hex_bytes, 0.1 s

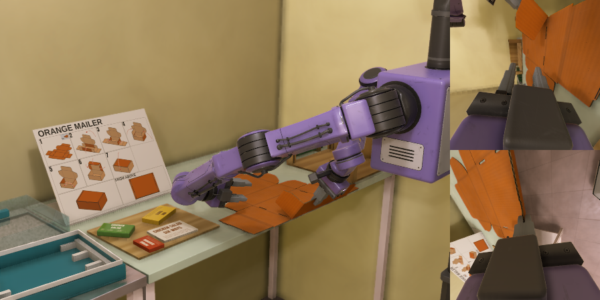R 288 676 1735, -31 82 49, 59 57 -58, 2. L 64 644 1721, 80 22 55, -27 96 0, 39. Base. Camera 1554, 0 29 96, 100 -1 0

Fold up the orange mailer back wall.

81A83B75977C7C9802FC480080080080080080096F800800800
